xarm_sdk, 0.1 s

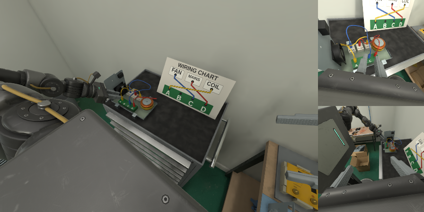R 346 -84 408, -26 87 -42, 95 30 3, 110. L 347 530 140, 73 -32 -60, -41 -91 -1, 21. Base. Head 39 51. Camera 107 48 652, 49 40 -78, 63 -78 0
right.set_servo_cartesian([345.8, -84.3, 408.5, 175.6, -64.9, 111.5])
right.set_gripper_position(850)
left.set_servo_cartesian([347.5, 530.3, 139.8, -179.4, -53.0, -24.5])
left.set_gripper_position(162)
base.move(0.0, 0.0, 0.0)
head.move(39.0, 50.9)

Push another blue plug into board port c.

right.set_servo_cartesian([348.3, -84.6, 408.1, 175.7, -64.9, 111.4])
left.set_servo_cartesian([353.7, 527.7, 169.6, -179.7, -52.9, -24.4])
base.move(0.0, 0.1, 0.0)
head.move(39.0, 50.8)
